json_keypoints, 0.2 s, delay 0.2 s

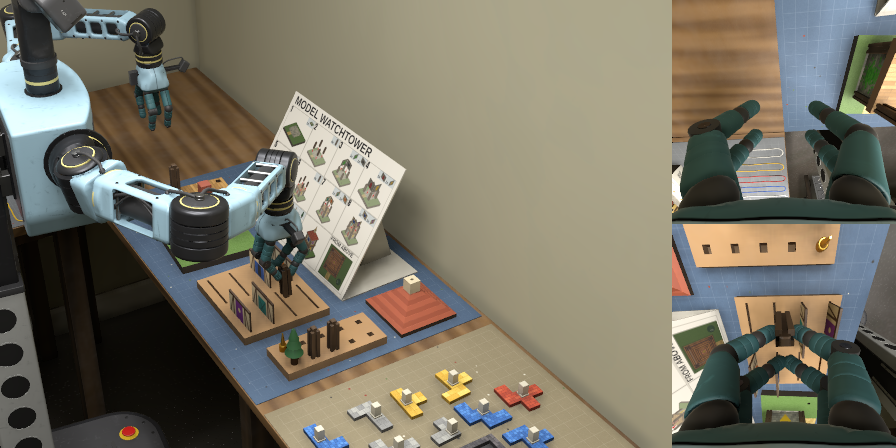R 406 -269 124, 0 -1 -100, -99 -11 0, 11, tips 19 -13 130, 19 14 131, -19 6 127, -19 -5 127. L 330 318 190, 0 0 -100, 5 -100 0, 50, tips 19 33 131, 19 -33 131, -19 -33 131, -19 33 131. Base. Camera -178 -1845 1305, 34 77 -54, 91 -41 0
{"right": {"points": [405.6, -268.6, 244.2, 421.4, -267.8, 124.2, 390.4, -271.2, 124.1], "thumb": [18.6, -13.1, 129.9], "index": [18.6, 14.3, 130.9], "middle": [-18.6, 6.3, 127.3], "ring": [-18.6, -4.6, 127.1]}, "left": {"points": [329.8, 318.4, 310.0, 331.2, 283.6, 190.0, 327.8, 353.3, 190.0], "thumb": [18.6, 33.1, 131.0], "index": [18.6, -33.0, 131.2], "middle": [-18.6, -33.1, 131.0], "ring": [-18.6, 33.0, 130.9]}, "base": [0.0, 0.0, 0.000]}

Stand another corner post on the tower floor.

{"right": {"points": [408.9, -151.6, 269.1, 418.6, -150.4, 149.1, 398.7, -152.1, 149.1], "thumb": [18.6, -0.1, 123.9], "index": [18.6, -9.7, 118.9], "middle": [-18.6, -6.7, 120.3], "ring": [-18.6, 8.5, 120.0]}, "left": {"points": [329.6, 318.6, 310.0, 331.1, 283.6, 190.0, 327.7, 353.5, 190.0], "thumb": [18.6, 33.3, 131.7], "index": [18.6, -32.5, 131.4], "middle": [-18.6, -32.4, 131.1], "ring": [-18.6, 32.5, 131.4]}, "base": [0.0, -0.1, 0.000]}
